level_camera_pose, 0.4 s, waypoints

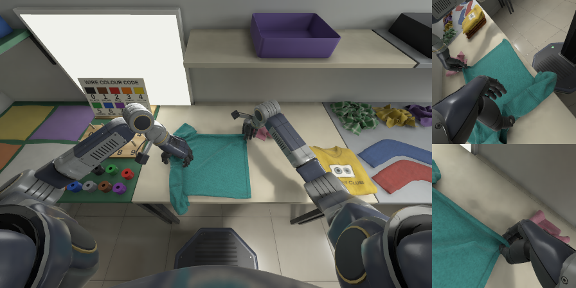R 140 604 456, -9 96 -26, 0 26 97, 0, tips 17 47 121, 21 59 126, 4 55 124, -13 53 122, -28 54 109. L -155 538 287, -27 96 -1, -96 -27 -2, 54, tips 15 -12 124, 21 -81 125, 4 -81 126, -13 -81 121, -27 -84 109. Base. Head 0 55. Camera 1401, 0 82 57, 100 0 0
R535651364491596474500526597000t500500500i500500500m500500500r500500500l500500500 L461634322473596499404473498054t500500500i500500500m500500500r500500500l500500500 B500500500 E500500

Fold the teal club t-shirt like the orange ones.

Rt502517492i499483494m500497498 L463641314471596500404471500054l500501500
